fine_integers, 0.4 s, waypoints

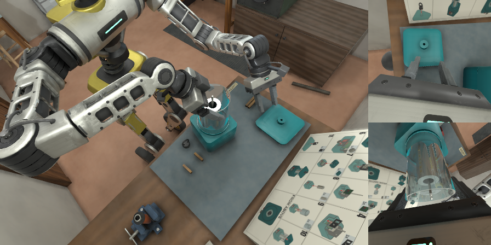R 478 -16 224, 42 43 -80, -72 69 0, 100. L 601 146 86, 51 -27 -82, -48 -88 0, 47. Base. Camera 648 -292 707, -37 32 -87, 81 57 -14
47816,-1569,22434,-9868,23234,3320,9964,60102,14608,8613,27720,-7081,8821,4675,0,0,0

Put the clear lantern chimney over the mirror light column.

47780,-1629,19333,-9765,23322,3313,9488,60187,14564,8607,27719,-7081,8824,4675,-61,-2,3
